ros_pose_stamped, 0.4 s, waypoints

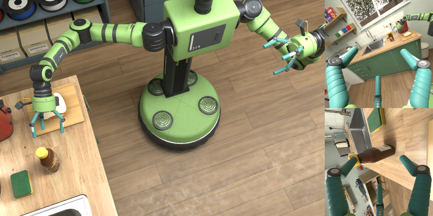R 295 -723 130, 76 -25 -60, -65 -32 -69, 102. L 399 101 376, 11 -99 -7, -99 -11 0, 102. Camera 838 -480 1327, -38 16 -91, 34 94 2
right_pose: {position: {x: 0.2954, y: -0.7229, z: 0.1297}, orientation: {x: -0.698, y: 0.560, z: -0.417, w: 0.158}}
right_gripper: {position: 0.1019}
left_pose: {position: {x: 0.3993, y: 0.1007, z: 0.3764}, orientation: {x: 0.545, y: -0.488, z: 0.508, w: 0.455}}
left_gripper: {position: 0.1020}

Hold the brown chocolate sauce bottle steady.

right_pose: {position: {x: 0.3003, y: -0.7315, z: 0.1238}, orientation: {x: -0.686, y: 0.574, z: -0.420, w: 0.152}}
right_gripper: {position: 0.1020}
left_pose: {position: {x: 0.3991, y: 0.1010, z: 0.3763}, orientation: {x: 0.545, y: -0.488, z: 0.508, w: 0.455}}
